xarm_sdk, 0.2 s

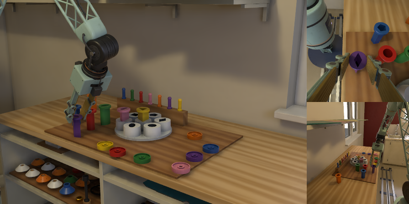R 316 -382 981, 9 57 -82, 99 -16 0, 49. Base. Camera -573 -1493 1423, 75 61 -27, 63 -78 0
arm.set_servo_cartesian([315.6, -382.0, 981.3, -179.8, -35.1, 80.5])
arm.set_gripper_position(238)
base.move(0.0, 0.0, 0.0)

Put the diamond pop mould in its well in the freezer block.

arm.set_servo_cartesian([315.6, -382.0, 988.3, -179.9, -35.0, 80.5])
arm.set_gripper_position(191)
